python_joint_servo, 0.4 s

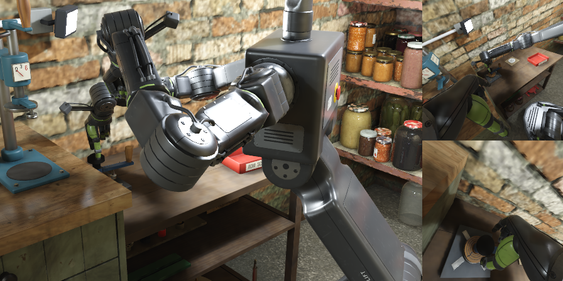R joints 67 4 -70 57 24 -93 92, 629 -80 132, 0 0 -100, 70 -71 0, 43, tips 15 7 125, 15 86 126, 6 44 74, -10 40 66, -22 39 59. L joints 68 88 -34 132 123 -74 16, 289 227 409, -20 -26 -95, -77 64 -1, 72, tips 15 12 123, 15 -106 124, 6 -44 74, -10 -40 66, -21 -39 60. Torso joints 403. Base. Camera -222 1167 750, 33 -87 -37, -93 -36 1
right.servo_j([1.168, 0.076, -1.229, 0.989, 0.427, -1.619, 1.608])
right.gripper.move(0.043)
right.move_thumb(0.015, 0.007, 0.125)
right.move_index(0.015, 0.086, 0.126)
right.move_middle(0.006, 0.044, 0.074)
right.move_ring(-0.010, 0.040, 0.066)
right.move_little(-0.022, 0.039, 0.059)
left.servo_j([1.183, 1.541, -0.596, 2.299, 2.146, -1.300, 0.279])
left.gripper.move(0.072)
left.move_thumb(0.015, 0.012, 0.123)
left.move_index(0.015, -0.106, 0.124)
left.move_middle(0.006, -0.044, 0.074)
left.move_ring(-0.010, -0.040, 0.066)
left.move_little(-0.021, -0.039, 0.060)
torso.move(0.403)
base.move(0.000, 0.000, 0.000)

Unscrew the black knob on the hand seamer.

right.servo_j([1.146, 0.066, -1.263, 0.947, 0.427, -1.565, 1.631])
right.gripper.move(0.035)
right.move_thumb(0.015, 0.015, 0.124)
right.move_index(0.015, 0.079, 0.125)
right.move_middle(0.007, 0.044, 0.074)
right.move_ring(-0.010, 0.040, 0.065)
right.move_little(-0.021, 0.039, 0.059)
left.servo_j([1.185, 1.539, -0.594, 2.298, 2.146, -1.303, 0.281])
left.move_index(0.016, -0.106, 0.124)
left.move_middle(0.006, -0.044, 0.075)
